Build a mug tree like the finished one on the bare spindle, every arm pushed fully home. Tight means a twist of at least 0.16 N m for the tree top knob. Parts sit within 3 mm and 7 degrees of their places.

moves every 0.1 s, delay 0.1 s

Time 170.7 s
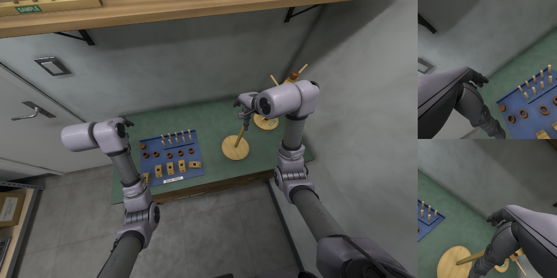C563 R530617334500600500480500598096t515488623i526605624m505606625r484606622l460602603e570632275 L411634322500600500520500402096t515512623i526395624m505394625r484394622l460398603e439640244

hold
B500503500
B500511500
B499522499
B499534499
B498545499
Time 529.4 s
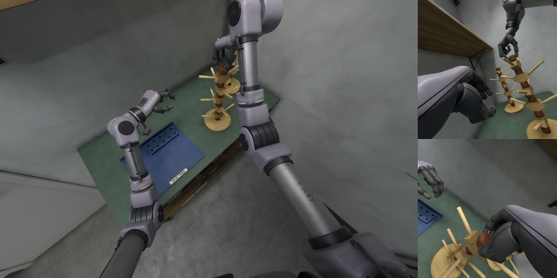C563 R514595372500600499430500572024t515526624i522566626m505566625r488541558l473538553e536594293 L459620350555567550475571434022t515472624i522434625m505434625r489460566l473462559e447639241

R499491501501510500500t503530489i499483494m500484494r500501498l500501498
R499493502501528500500r500501499
R499496502500546500500t505530489m500484493r500501499l500501499
R499497501500556500500
R500496501500557499500
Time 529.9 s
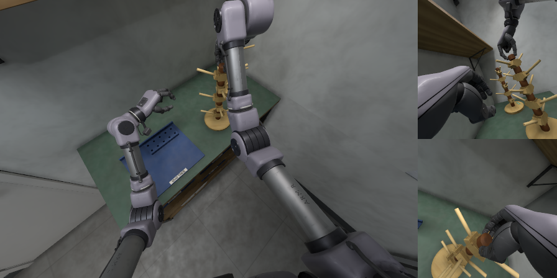C563 R514593373499600499471500596024t514526624i522565626m505566626r488543556l472540551e530595290 L459620350555567550475571434022t515472624i522434625m505434625r489460566l473462559e446639241

R500497501500558499500
R500497501500558499500
R500497501500556499500
R501497501501552499500
R501498501501539499500
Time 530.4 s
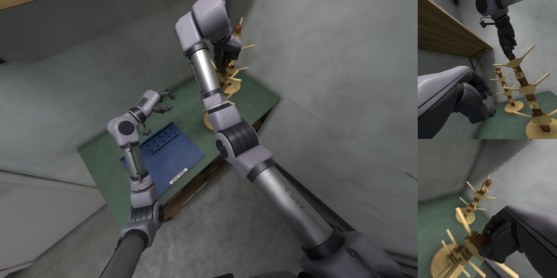C564 R514593373499600499564501577024t514526624i522565626m505565626r488543556l472540551e518587287 L459620350555567550475571434022t515472624i522434625m505434625r489460566l473462559e447639241

R500500501500524499500
R500503501500510500500
R500506500500503500500t504528490i499485495m500486494
R500505500t502513497i499493498m500494498
R499501500500500500500t500499500i500501500m500500501
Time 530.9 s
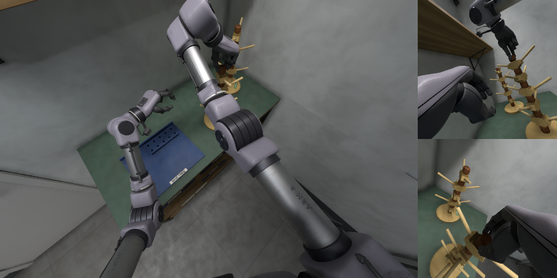C563 R514595373500600500584500554024t515526624i522565626m505565626r488543556l472540551e517576288 L459620350555566550475571434022t515472624i522434625m505434625r489460566l473462559e447639241

Rm500501500
Ri500501500
Rt500500499m500501499
Rt500499500i500501500m500502500
Rt500495500i501505500m500506500r500499502l500499501
Rt500492500i501510499m500508500r500499505l500499504
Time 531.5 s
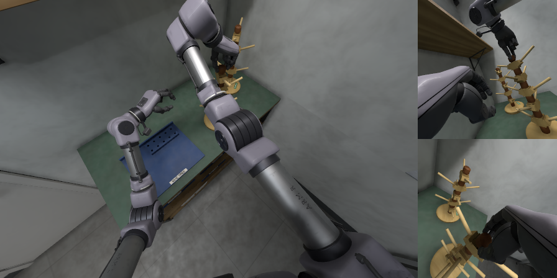C563 R514595373500600500584500554029t515523624i522568626m505568626r488543556l472540551e517576288 L459620350555566551475571434022t515472624i522434625m505434625r489460566l473462559e447639241

Rt500494500r500497507
R500501500500493500500t500498500i500504500r500498507l500499505
R500501500500476500500r500499505l500499504
R500501499500461500500r500500503l500499504
R500500499500454500500r500500502
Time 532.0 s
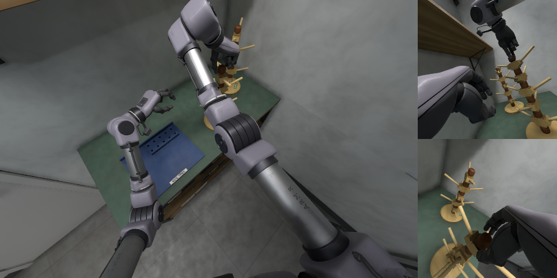C563 R514595373500600500576500565044t515517624i523577626m505576626r489540564l473538557e517582287 L459620350555566551475571434022t515472624i522434625m505434625r489460566l473462559e447639241

R500499500500457500500
R500499500501474500500l500500501
hold
hold
hold
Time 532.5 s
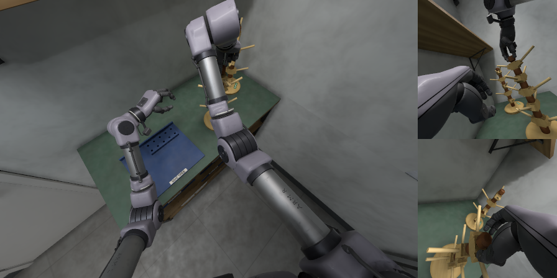C563 R513595373500600501530500595043t515517624i523576626m505576626r489540566l473538559e520594285 L459620350555566550475571434022t515472624i522434625m505434625r489460566l473462559e446639241

hold
L505506504498501496500
L509512508497501492500
L507510507
L503504503499500497500
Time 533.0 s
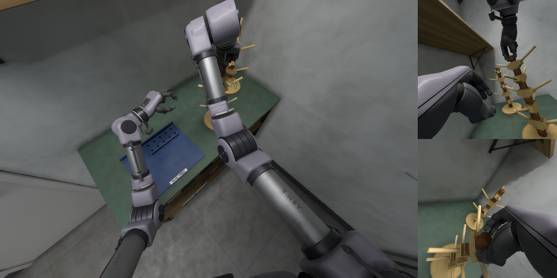C563 R514595373500600500530500595043t515517624i523576626m505576626r489540566l473538560e520594285 L462623352560564548479571432022t515472624i522434625m505434625r489460566l473462559e447639241

hold
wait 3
L500500501
hold
hold
hold
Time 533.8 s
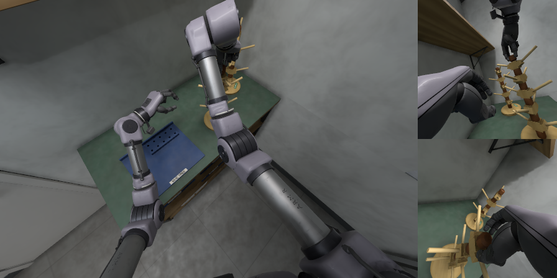C563 R514595373500600500530500595043t515517624i523576626m505576626r489540566l473538560e520594286 L462623352561564548480571432022t515472624i522434625m505435625r489460566l473462559e447639241

Rt500502500i500497500m500497500 L508511507497501493500
R500500501t500505500i499494500m500494500 L515521514494502486500
Rt500505500 L519526516493503482500
Rt500505500i499494500m500494500 L519525515493502481500
Rt500504500i499494500m500494500 L519523514493502482500
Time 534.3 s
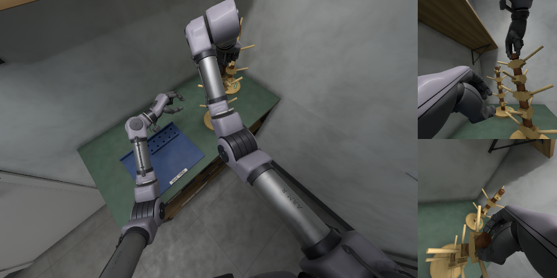C563 R514595373500600500530500595033t515522624i523571626m505570626r489540566l473538560e520594286 L468631357573554541491568427022t515472624i522434625m505435625r489460566l473462559e448638243

Rt500504500i499493500m500494500 L520523513492502482500
Rt500504500i500498500m500497500 L519521512493502483500
Rt501506498i500495498m500496498 L518518510493501485500
R500500499499500500500t502518495i499490497m500491496r500500498l500500498 L518516508495501489500
Rt503528490i499484494m500486493r500500497 L516511506497500494500
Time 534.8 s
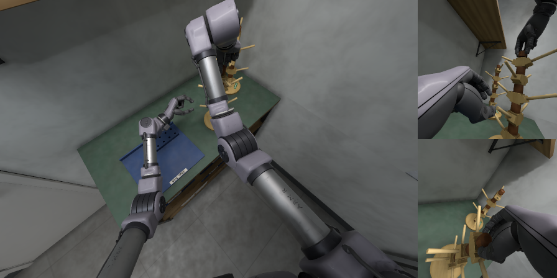C563 R514595373500600500530500595027t515524624i522567626m505566626r489540566l473538560e520594286 L479640363588535533507558419022t515472624i522434625m505435625r489460566l473462559e449634248

R500502500t503531489i499483494m500485493l500500497 L510506503
R499504499r500500497
R499506498r500500497l500500498
R499508498m500485494l500500498
R499510498r500500497l500500498
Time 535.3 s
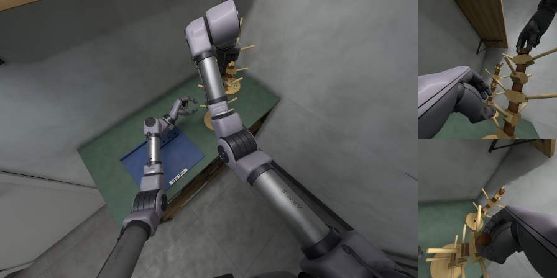C563 R514595373500600500531500595024t514526624i522566625m505565625r489540561l473538556e520594285 L483643364589532532509557418022t515472624i522434625m505435625r489460566l473462559e450632250

R499510497
R499510497r500501497l500501498
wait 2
Rt505529490r500501499l500501498
hold
L500501497
Rr500501499l500501499
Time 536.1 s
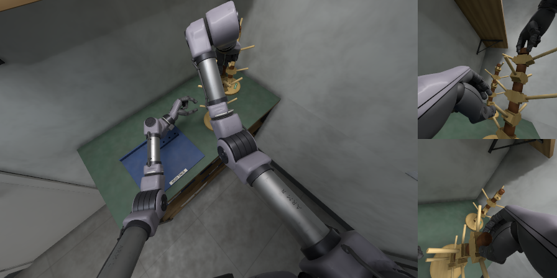C563 R514595373500600501531499595024t514526624i522566625m505565625r488542557l472539552e520595285 L482643364589533532509557418022t515472624i522434625m505435625r489460566l473462559e450632249

hold
L499501498
hold
L501502499
L510506501
L519511503m500501500
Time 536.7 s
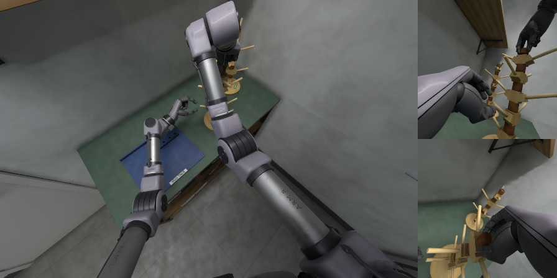C563 R514595373500600501530499595024t514526624i522566625m505565625r488543556l472540551e520595285 L482643364589533532509557418022t515472624i522434625m505435625r489460566l473462559e450633249

L524513504t500496500i500504500m500505500
L521512504
L513508502m500505500
L505504500500501500500t500497500i500504500m500505500
Lt500497500i500504500m500505500
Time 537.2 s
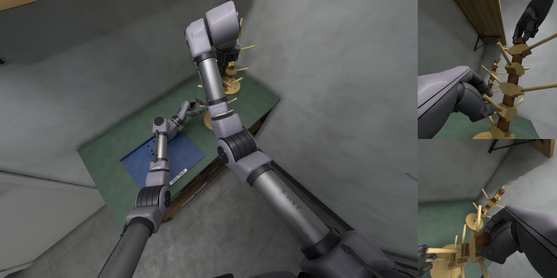C563 R514595373500600501530499595024t514526624i522566625m505565625r488543556l472540551e520595285 L492648366589532532509557418015t515468624i522438625m505439625r489460566l473462559e454629253

Lm500505500
Lt500497500i500504500m500500499
Lt500497500i500504500m500499499
Lt500497500i500504500
Lt500497500i500499500m500499500
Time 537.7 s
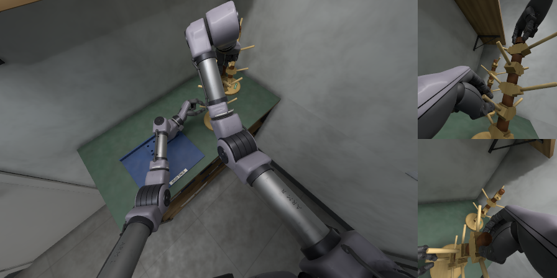C563 R514595373500600501530499595024t514526624i522566625m505565625r488543556l472540551e520595285 L492648366589532532508557418006t515464624i521443625m505442625r489460566l473462559e454628253

Lt500497501
Lt500497501
Lt500496500
Lt500496498i500503499m500502499
L500501499t501487494i499508497m500507497r500500498l500500498
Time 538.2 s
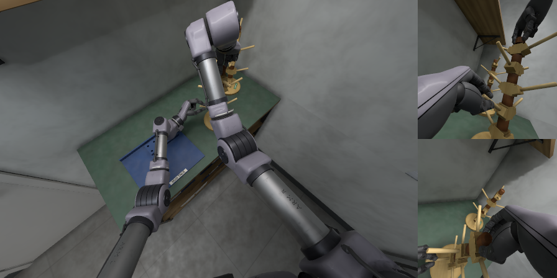C563 R514595373500600501530499595024t514526624i522566625m505565625r488543556l472540551e520595285 L492648366589532532508557418004t515461625i521441626m505441625r489460566l473462559e454628253

R499511498 L502501500t503479490i499513495m500511495r500500497
Rt506530489 L503502500t503477489i499513495m500512494l500500497
L503502499t503479490i499511496r500500497
R499511497 L503503498t502482492i499508497m500511495r500500497l500500498
Lt503480491i499508497m500512494l500500498
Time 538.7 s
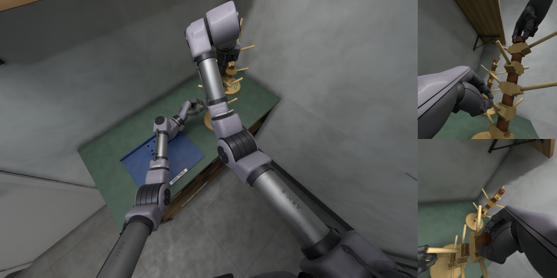C563 R514596373500600501531499595024t515526624i522566625m505565625r488543556l472540551e520595285 L493648367589532532509557418000t515457623i521447624m505442624r489460562l473462556e454628254

L503501498m500513494r500500497l500500498
L503501498l500499498
L503502498r500499497l500499498
hold
Li500506498r500499498l500499498
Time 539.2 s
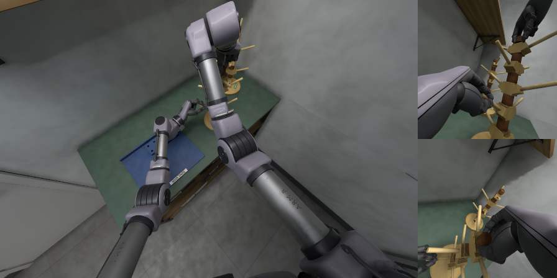C563 R514596373500600501530499595024t515526624i522566625m505565625r488543556l472540551e520595285 L493648367589532532509557418000t515457623i521448624m505441624r488459558l473461553e454628254

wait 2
R498512497 L504502499t503477489i499508496m500515492r500498499l500499499
R498513497 Lt503476488m500516492
Rt503529489 L505503499
R498514497
R498515497 L505504498
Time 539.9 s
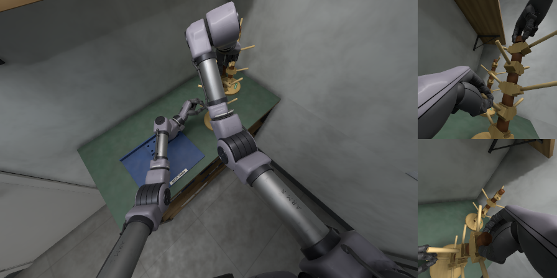C563 R514596373500600501531499595024t515526624i522566625m505565625r488543556l472540551e520595285 L493648367589532532509557418000t515457623i521448623m505442624r488457556l472460551e454627254

L506504498
L506503498499500500500
L507503498
hold
hold
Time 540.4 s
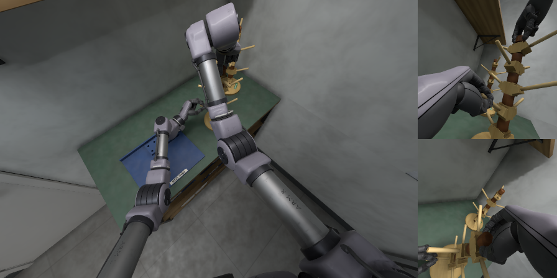C563 R514596373500600501531499595024t513527623i522566625m505565625r488543556l472540551e520596285 L493648367589532532509557418000t515457623i521448623m505441624r488457556l472460551e454628254

Lt503477489i500506497m500517491
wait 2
R499506498 L505503498t501488495i500504499m500509496
R500500499t503522494i499487497m500489496 L503502497t500501500i500500501m500501500
R500498500t501508498i500495499m500496499 L502501497i500499500m500499500
R500497500t500500499i500500499m500500499 L501500498t500501500
Rt500500499i500501500m500501500 L499500499t500501500i500499500
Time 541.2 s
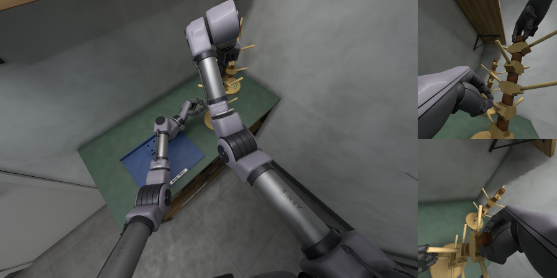C563 R514595373500600500531500595025t513526624i522566625m505565625r488543556l472540551e520594286 L493648367589532532509556418000t515458623i521448624m505439625r488457556l472460551e454628254

Rt500500499 L497499499t500501500i500498500m500500499
Rt500499500i500501500m500501500 L489495497t500505500i501494500m500497499
R499499500500496500500t500498501i500502500m500503500 L479492494t500511501i501488501m500494499r500502504l500501504
R499500500500478500500t501494501i501507500m500508500r500499503l500499502 L468492491499499503500t500511501i501486502m500493500r500501505l501503505
R500501500500458500500r500498506l500499504 L461494487498498507500i501491502m500496501r500501505l501502506
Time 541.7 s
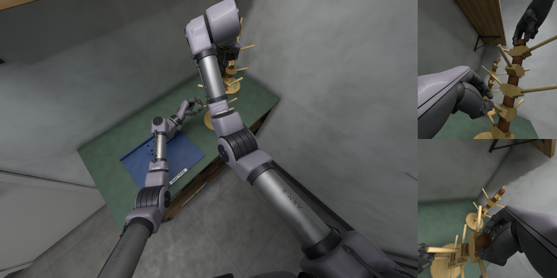C563 R513595373500600500529500596030t513523623i522569625m505568625r488543556l472540551e520593286 L489646365589533532509556418009t515463623i521442623m505435624r488457556l472460551e453630252

R501501499500447500500t502496500r500497507l500499504 L458501483497496511500t500504501i500498501m500500501r500501506l500501505
R501500499500444500500t501498500i500502500m500502500r500499506l500499505 L458509481496495514500m500502501
R501500499500444500500r500500504l500499504 L460515479495495514500m500503500r500501504l500500502
R501499500500444501500r500500503l500499504 L462516480495495514500r500501502
R501500500500445501500 L471515483497496511500
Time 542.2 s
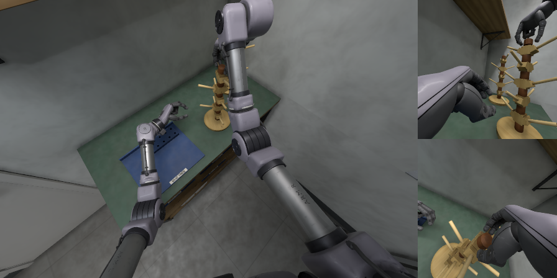C563 R513595373501600500446501584042t515518624i523575625m505575625r489540564l473538557e532595291 L468649357579551535504552415023t515471624i522434625m505433625r489459565l473462559e447639241

R501500500500448501500 L479511488498497508500m500501500
R501500500500465501500 L489506493
hold
R500501499500498501500
hold
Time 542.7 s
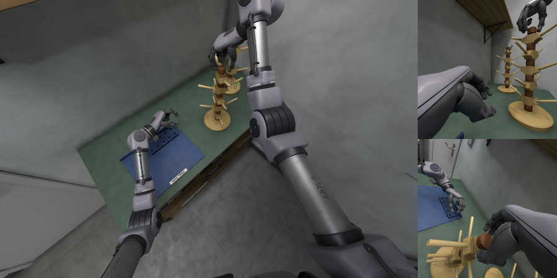C563 R514595373501600500405501530043t515517624i523576625m505576625r489540566l473538559e542581297 L458654352570561536502550413022t515471625i522434625m505435625r489460566l473462559e444643235

hold
hold
hold
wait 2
L500500501
L500500502
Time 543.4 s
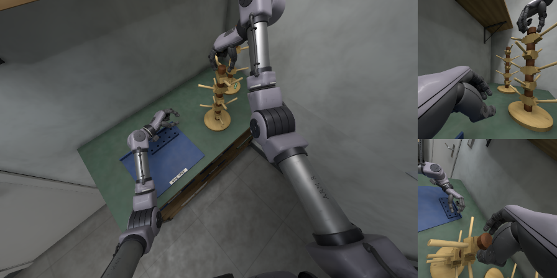C563 R514595373500600500405500530043t515517624i523576625m505576625r489540566l473538559e542582297 L458654352571561536502550413022t515471625i522434625m505435625r489460566l473462559e444643236

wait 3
Rt500502500i500498500m500498500
Rt500505500i500495500m500495500
R501500501
Rt500504500i500495500m500495500
Rt500503500i500495500m500495500
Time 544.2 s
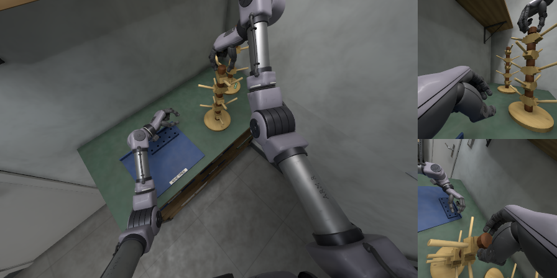C563 R514595373500600500405500530035t515521624i523572625m505572625r489540566l473538559e542582297 L458654352571561536502550413022t515471625i522434625m505435625r489460566l473462559e444642236

Rt500503500i500495500m500495500
Rt500503500i500495500m500495500
Rt500503501i500500499m500500499
Rt501504499i500496499m500497499
Rt502516496i499491498m500492497r500501498l500500498
Rt503526491i499484496m500486495r500500497
Rt503529490i499483495m500485494l500500497
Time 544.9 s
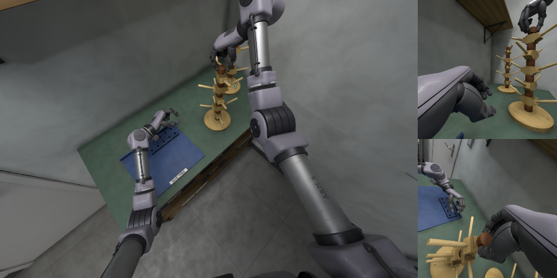C563 R514595373500600500405500530027t515525624i522567625m505567625r489540565l473538559e542582297 L458654352571561536502550413022t515471625i522434625m505435625r489460566l473462559e444642236

Rt503530490i499483495m500484494r500500497
Rr500500497l500500498
Rt503522493i499487496m500488496l500500498
Rt503521494m500489496r500500497l500500498
Rl500501498
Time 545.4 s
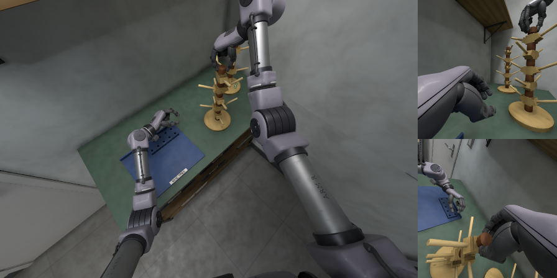C563 R514595373500600500405500530025t514526624i522566626m505565625r489540561l473538555e542582297 L458654352571561536502550413022t515471625i522434625m505435625r489460566l473462559e444642236

Rr500501497l500501498
hold
Ri499488497r500501498l500501498
hold
hold
R500497500r500501499l500501499
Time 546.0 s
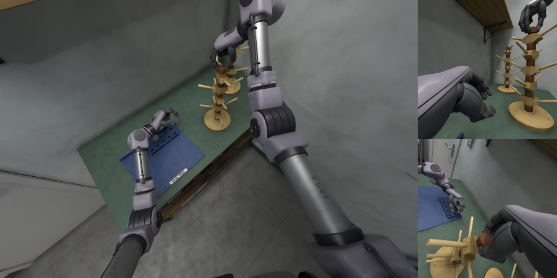C563 R514595373500600500405500530025t514526624i522566626m505566625r488541557l472540552e542582297 L458654352571561536502550413022t515471625i522434625m505435625r489460566l473462559e444642236

R499494500
R499492500500504500500t503523493i499487496r500501499 L501500500
R499491501500510500500t503526491i499485495m500488495r500501500
R499494501500526500500t503529490i499484495m500486494
R499495501500541500500t504530489m500485494
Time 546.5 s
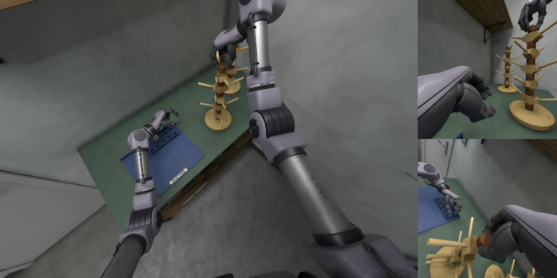C563 R514593373500600500408500539025t515526624i522566626m505565625r488543556l472541551e541582297 L458654352571561536502550413022t515471625i522434625m505435625r489460566l473462559e445642236

R499497500500551500500i499483495
R500497501500552500500
R500497501500552499500
R500497501500552499500
R500497501500553499500
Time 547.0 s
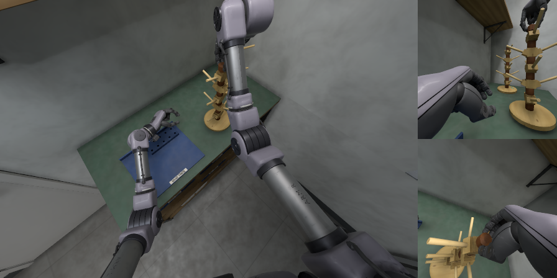C563 R514592373499600499471501596024t515526624i522566626m505565626r488543556l472541551e530594290 L458654352571561536501550413022t515471625i522434625m505435625r489460566l473462559e445642236

R500498501501553499500
R500497501501552499500
R500497501500551499500
R500497501500548499500
R500497501500544499500
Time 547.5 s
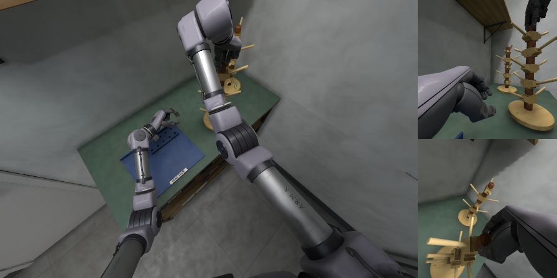C564 R514592373499600500559501581024t515526624i522566626m505565626r488543556l472541551e519588287 L458654352571561536502550413022t515471625i522434625m505435625r489460566l473462559e445642236

R500498501500535499500
R501500500500523500500
R501503500500511500500
R500504500500504500500
R499505500t501516496i499491497m500493497
